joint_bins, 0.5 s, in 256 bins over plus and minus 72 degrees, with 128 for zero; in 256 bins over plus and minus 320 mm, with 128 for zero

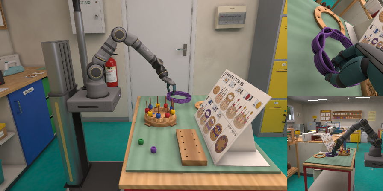R joints -23 31 -5 104 -53 38 102, 532 68 74, 0 0 -100, 74 -67 0, 7, tips 13 30 104, 19 51 105, 5 49 105. Torso joints 530. Base. Camera 438 -1157 495, -7 94 -33, 100 6 -3

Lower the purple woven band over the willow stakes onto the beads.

132 112 127 124 140 152 121 0 128 128 128 128 128 128 128 128 128 128 128 128 128
